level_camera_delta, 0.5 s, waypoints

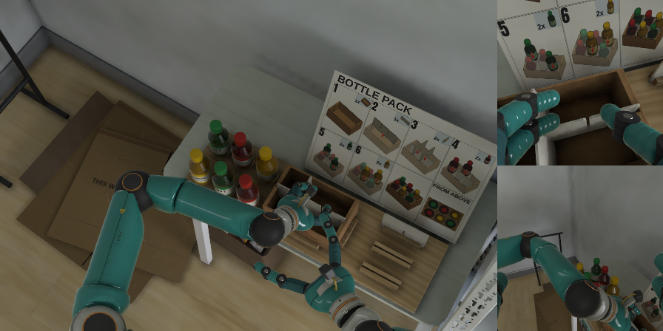R -9 1313 435, -54 24 81, 83 -3 56, 126, tips 0 -75 146, 12 74 147, -12 74 147. L 46 1626 647, 47 70 54, 68 11 -73, 36, tips 0 27 146, 12 -26 147, -12 -26 147. Camera 1768, -6 91 41, 100 7 0

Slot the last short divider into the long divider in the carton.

R500500500 L582501485499565500501t500500500i500501500m500500500
